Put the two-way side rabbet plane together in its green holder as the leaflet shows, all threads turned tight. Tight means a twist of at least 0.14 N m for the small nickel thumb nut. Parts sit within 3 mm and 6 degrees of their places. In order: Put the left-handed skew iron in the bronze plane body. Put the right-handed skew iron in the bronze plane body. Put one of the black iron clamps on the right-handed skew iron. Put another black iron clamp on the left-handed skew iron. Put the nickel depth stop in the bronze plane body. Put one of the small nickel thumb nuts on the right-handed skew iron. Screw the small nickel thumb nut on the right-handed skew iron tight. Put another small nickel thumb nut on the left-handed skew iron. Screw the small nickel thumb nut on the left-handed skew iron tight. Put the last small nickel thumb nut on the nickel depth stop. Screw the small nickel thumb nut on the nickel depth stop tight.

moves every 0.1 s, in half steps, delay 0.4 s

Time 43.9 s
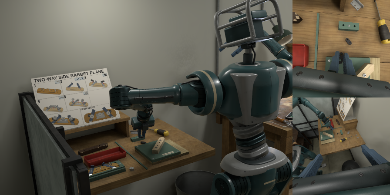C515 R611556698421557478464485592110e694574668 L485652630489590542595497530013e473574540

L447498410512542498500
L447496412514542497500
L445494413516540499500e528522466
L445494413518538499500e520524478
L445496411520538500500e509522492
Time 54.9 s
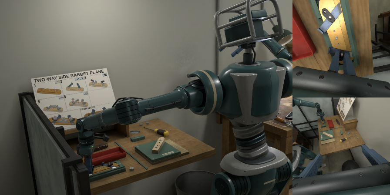C515 R611556698421557478464485592110e694573668 L430662564500600501501501400013e481578517

hold
hold
hold
hold
L502476502500498500500
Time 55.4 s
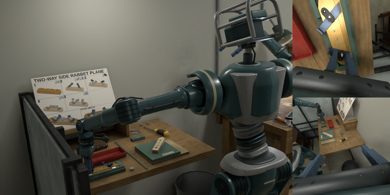C515 R611556698421557478464485592110e694573668 L430662564500600501501501400022e481578517

L506454509500496500495
L518450531500484502500
L533462555501472506500
L545476577501462508500
L553488590503456508500
L557494597505452507500
L559496599506450509500
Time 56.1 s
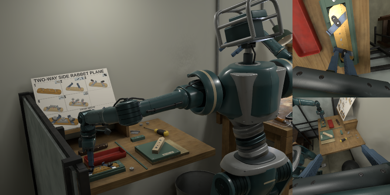C515 R611556698421557478464485592110e694573668 L433654569499600501510501400017e482579515

L559496601508450509500
L559496597507450507500
L559494597509450506500
L557494599510450508500
L557496599510452508500
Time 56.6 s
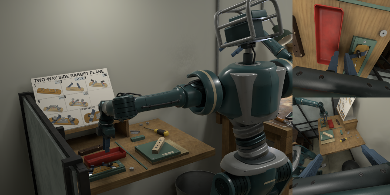C515 R611556698421557478464485592110e694573668 L447651594490599502549507413017e478576523

L557496597512452508500
L559496597514450508500e498486598
L557494599514448508500e505484605
L552496602518442507500
L547498601520436509500
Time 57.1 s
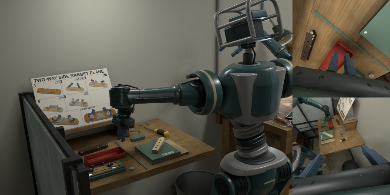C515 R611556698421557478464485592110e694573668 L462650620482598503581517443017e473573545

L541502602524426510500
L535504601530420511500
L526508595534420510500
L521508590536420510500
L516510585538418509500
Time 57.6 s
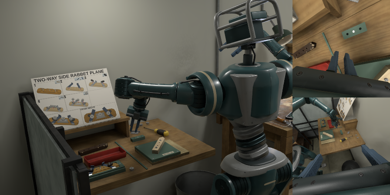C515 R611556698421557478464485592110e694574669 L476649647471596505596529496017e475571573

L511510581541420511500
L509510580543422510500
L508510578544426508500e561526564
L507516562538442505500e554524551
L506522542527460505500
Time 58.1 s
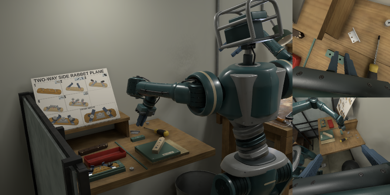C515 R611556698421557478464485592110e694574669 L482651672458590508567525569017e486576597

L502518520515478503500
hold
hold
hold
hold
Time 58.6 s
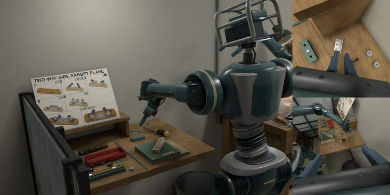C515 R611556698421557478464485592110e694573668 L485656688447584510520501598017e500584612

L480512504500500500497
L460524505
L449536508
L450540507
L468540504
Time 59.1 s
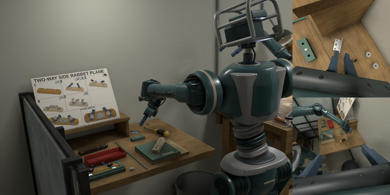C515 R611556698421557478464485592110e694573668 L484656688447584510519500598017e501584613

L486532503
L496516503
L498504500
hold
hold
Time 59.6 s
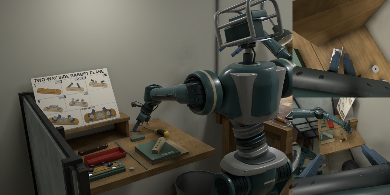C515 R611556698421557478464485592110e694573668 L473666690447584510519500598014e505591614

L500500500500500500486
hold
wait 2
L500496500
L500476500
L504454499
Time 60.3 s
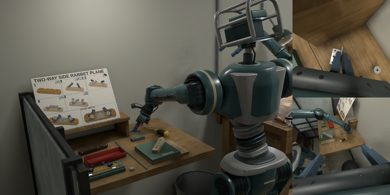C515 R611556698421557478464485592110e694573668 L473667690447584510519500598003e506592615

L521442494
L540444486500502500500
L548456465498506498500
L544472439495510497500
L517484414491514494500
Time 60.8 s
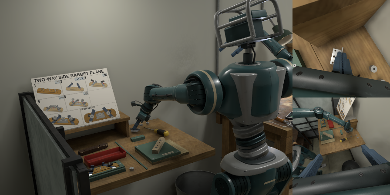C515 R611556698421557478464485592110e694573668 L473662690447584510519500598002e504589614

L489488394488518492500
L473490389488522492500e428470399
L473490387488526492500e438474396
L471492389486530488500e447480388
Re502498498 L469494390485536486500e457484378
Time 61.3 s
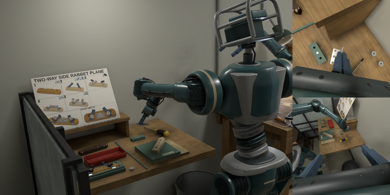C515 R611556698421557478464485592110e694573668 L483652678449585512526502596002e491580603

L465498390483544487500
L465500390483550485500
L463500397485558484500
L461502399487564482500
L459506400488570482500
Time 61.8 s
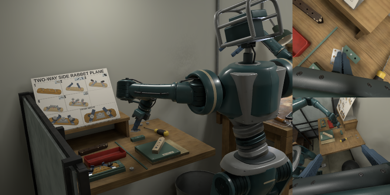C515 R611556698421557478464485592110e694573668 L476649648461591514551509586002e475573574

L460506406493572483500
L459506410499574484500
L462504414501574484500
L462504414505574485500
L462504414510574486500
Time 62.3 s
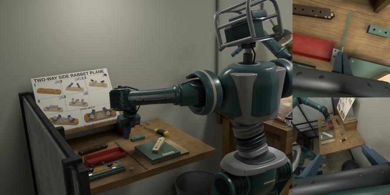C515 R611556698421557478464485592110e694573668 L466649620484597518589507545002e474574539

L462506414514572485500
L461504412518574487500e516510477
L459504410522574488500
L459502410528574487500
L461504410530572486500
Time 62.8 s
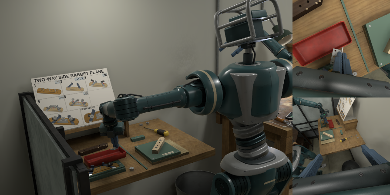C515 R611556698421557478464485592110e694573668 L456651597512597523598493481002e480576519

L468510427527556491500
L477518451519538494500
L489514476510520498500
hold
hold
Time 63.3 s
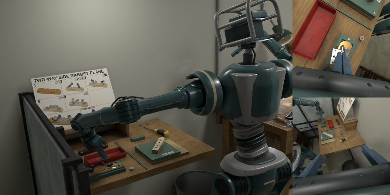C515 R611556698421557478464485592110e694573668 L445652572540588527564494423002e481577517

L500500500
L500502500502500500500
L507508505
L514516508504500499500
L511518506
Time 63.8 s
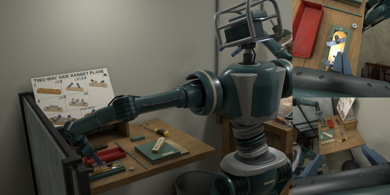C515 R611556698421557478464485592110e694573668 L442654565547584527549501413002e479577522

L505516503
L501512504
L500512500
L500514500
L500516500
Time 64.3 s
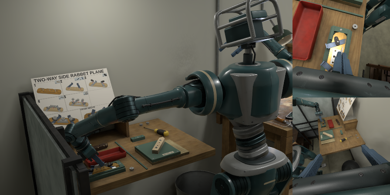C515 R611556698421557478464485592110e694573668 L444657566547583529549502413002e479577522

L500510500
hold
hold
L500502500500500500511
hold
